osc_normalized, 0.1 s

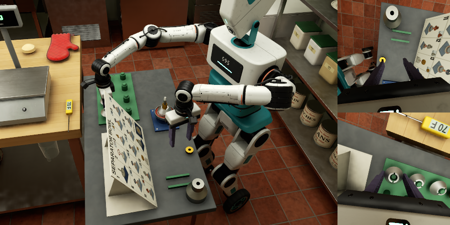R 639 -234 926, 0 0 -100, -18 -98 0, 67. L 482 161 1021, 0 0 -100, 100 -5 0, 68. Base. Camera 967 785 1953, -40 -59 -70, -85 53 4

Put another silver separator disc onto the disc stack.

[-0.025, -0.006, 0.085, -0.001, -0.002, 0.069, 0.11, 0.000, 0.000, 0.000, 0.000, 0.000, 0.000, -0.07, 0.000, 0.000, 0.000]
